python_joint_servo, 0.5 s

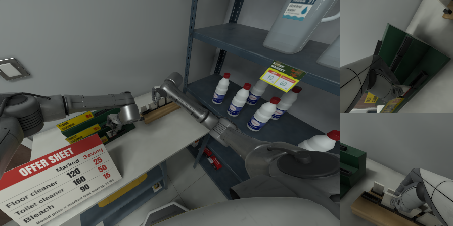R joints 39 25 -27 94 38 -74 32, 727 -127 120, -6 25 -97, 97 25 0, 0, tips 18 45 134, 18 61 135, 7 47 70, -11 45 62. L joints 80 29 -94 84 -133 99 -91, 626 153 67, -13 50 -86, -92 -37 -8, 0, tips 17 -39 134, 18 -59 135, 7 -49 68, -11 -46 60. Torso joints 810. Base. Camera 133 -26 658, 64 -22 -73, -32 -95 0
right.servo_j([0.675, 0.443, -0.471, 1.648, 0.656, -1.296, 0.552])
right.gripper.move(0.000)
right.move_thumb(0.018, 0.045, 0.134)
right.move_index(0.018, 0.061, 0.135)
right.move_middle(0.007, 0.047, 0.070)
right.move_ring(-0.011, 0.045, 0.062)
left.servo_j([1.399, 0.508, -1.641, 1.459, -2.325, 1.726, -1.583])
left.gripper.move(0.000)
left.move_thumb(0.017, -0.039, 0.134)
left.move_index(0.018, -0.059, 0.135)
left.move_middle(0.007, -0.049, 0.068)
left.move_ring(-0.011, -0.046, 0.060)
torso.move(0.810)
base.move(0.000, 0.000, 0.000)

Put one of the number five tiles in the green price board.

right.servo_j([0.699, 0.456, -0.461, 1.700, 0.681, -1.351, 0.564])
right.move_thumb(0.021, 0.071, 0.122)
right.move_index(0.022, 0.034, 0.122)
right.move_middle(0.007, 0.048, 0.068)
right.move_ring(-0.011, 0.046, 0.061)
left.servo_j([1.427, 0.527, -1.632, 1.490, -2.302, 1.745, -1.587])
left.gripper.move(0.018)
left.move_thumb(0.014, -0.025, 0.134)
left.move_index(0.016, -0.075, 0.135)
left.move_middle(0.007, -0.047, 0.075)
left.move_ring(-0.011, -0.045, 0.067)
